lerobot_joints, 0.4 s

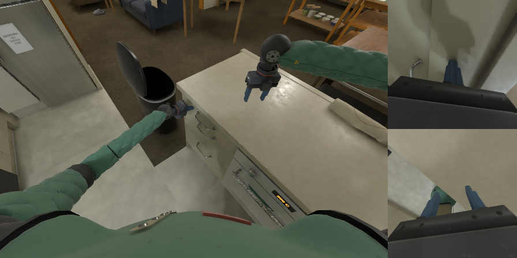R joints 79 60 -85 125 -98 89 -121, 622 -259 1102, 0 0 -100, 9 -100 0, 61. L joints 27 27 -48 86 67 -26 -124, 836 12 805, 54 -72 -42, 25 -34 91, 0. Torso joints 828. Base. Head 0 55. Camera 129 -2 1578, 57 0 -82, 0 -100 0
{"right_j1.pos": 78.6, "right_j2.pos": 60.1, "right_j3.pos": -84.8, "right_j4.pos": 124.7, "right_j5.pos": -97.7, "right_j6.pos": 89.1, "right_j7.pos": -120.8, "right_grip.pos": 56, "left_j1.pos": 27.4, "left_j2.pos": 26.7, "left_j3.pos": -48.4, "left_j4.pos": 85.8, "left_j5.pos": 67.5, "left_j6.pos": -25.6, "left_j7.pos": -123.9, "left_grip.pos": 0, "t1.pos": 827.6, "forward.pos": 0.0, "left.pos": 0.0, "turn_left.pos": 0.0, "pan.pos": -0.1, "tilt.pos": 54.9}

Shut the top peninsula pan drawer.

{"right_j1.pos": 78.7, "right_j2.pos": 60.1, "right_j3.pos": -84.8, "right_j4.pos": 124.8, "right_j5.pos": -97.7, "right_j6.pos": 89.1, "right_j7.pos": -120.8, "right_grip.pos": 56, "left_j1.pos": 27.7, "left_j2.pos": 25.4, "left_j3.pos": -47.9, "left_j4.pos": 84.7, "left_j5.pos": 66.7, "left_j6.pos": -26.1, "left_j7.pos": -123.9, "left_grip.pos": 0, "t1.pos": 826.7, "forward.pos": 0.1, "left.pos": -0.1, "turn_left.pos": 0.0, "pan.pos": -0.1, "tilt.pos": 54.9}
